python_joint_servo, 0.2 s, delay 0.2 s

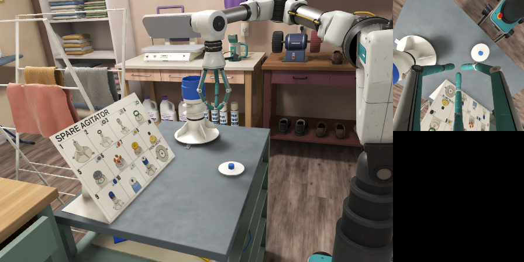R joints 115 48 -107 102 -78 86 134, 509 -170 207, 0 -1 -100, -14 99 -1, 17, tips 0 -18 197, 12 7 196, -11 6 196. Torso joints 286. Base. Camera 214 843 586, 32 -86 -41, -95 -32 -7
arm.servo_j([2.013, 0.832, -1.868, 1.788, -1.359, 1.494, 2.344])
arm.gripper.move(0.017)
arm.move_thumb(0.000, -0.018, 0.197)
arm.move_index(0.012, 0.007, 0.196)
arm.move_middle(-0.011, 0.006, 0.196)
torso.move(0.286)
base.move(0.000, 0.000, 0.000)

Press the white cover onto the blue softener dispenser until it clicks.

arm.servo_j([1.880, 0.746, -1.926, 1.919, -1.493, 1.329, 2.347])
arm.gripper.move(0.039)
arm.move_thumb(0.000, -0.026, 0.200)
arm.move_index(0.023, 0.013, 0.199)
arm.move_middle(-0.022, 0.013, 0.199)
torso.move(0.285)
